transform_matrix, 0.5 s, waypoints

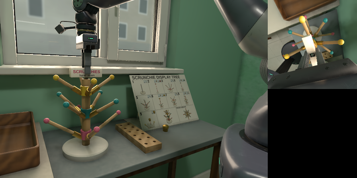R 632 24 305, 0 0 -100, 85 -53 0, 23. Camera 178 498 357, 47 -87 -17, -87 -48 5
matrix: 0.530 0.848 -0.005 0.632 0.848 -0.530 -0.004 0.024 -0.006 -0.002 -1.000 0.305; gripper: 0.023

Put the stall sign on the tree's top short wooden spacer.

matrix: 0.530 0.848 -0.003 0.633 0.848 -0.530 -0.004 0.024 -0.005 -0.001 -1.000 0.297; gripper: 0.000
